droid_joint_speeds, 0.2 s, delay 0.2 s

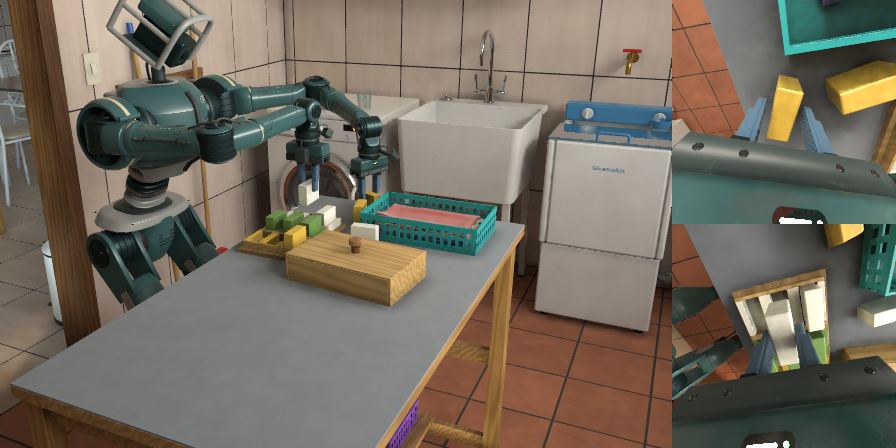R joints 90 -6 -84 74 -92 96 -13, 426 115 127, 0 0 -100, 100 5 0, 27. L joints 95 55 -106 88 -87 78 14, 502 332 44, 0 0 -100, -32 -95 0, 45. Torso joints 347. Base. Camera 1373 -1424 693, -46 82 -35, 87 48 -1

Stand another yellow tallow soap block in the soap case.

[0.00, 0.00, 0.00, 0.00, 0.00, 0.00, 0.00, 1.00, 0.00, 0.00, 0.00, 0.00, 0.00, 0.00, 0.00, 0.97, 0.000, 0.000, 0.000, 0.00]
